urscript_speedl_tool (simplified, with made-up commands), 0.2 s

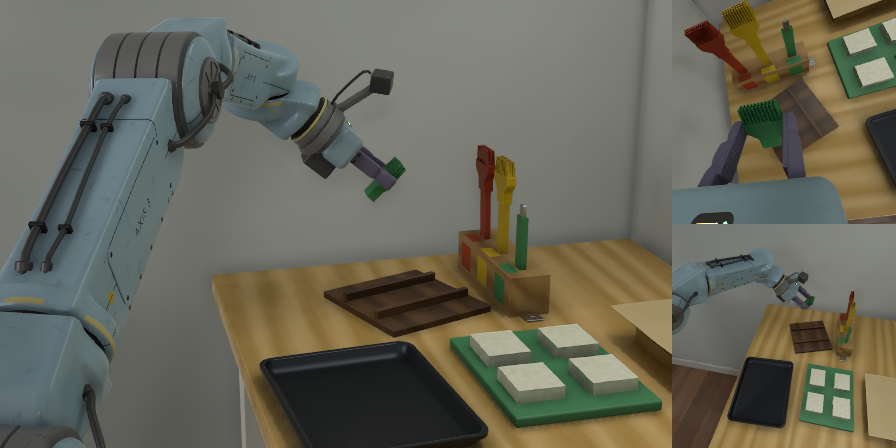R 54 358 1298, 75 64 13, 14 4 -99, 42. Camera 528, 0 31 95, 100 1 0

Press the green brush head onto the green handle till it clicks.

speedl(in_tool([0.166, 0.055, 0.121, 0.07, 0.72, -0.07]), a=5)
rq_move(140)
